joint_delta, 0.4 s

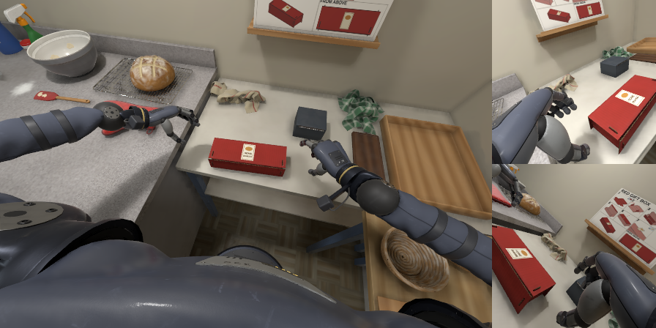R joints 30 58 -62 133 1 -39 58, 456 -96 155, 41 29 -86, 71 49 50, 50, tips 15 3 124, 15 91 125, 6 44 74, -10 40 66, -21 39 59. L joints 36 84 -61 110 121 -19 -22, 475 300 145, 6 -48 -88, -92 31 -23, 63, tips 15 -8 124, 21 -85 125, 4 -86 125, -13 -86 122, -28 -89 109. Torso joints 781. Base. Camera 116 16 636, 49 12 -86, 23 -97 0

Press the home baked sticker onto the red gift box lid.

done
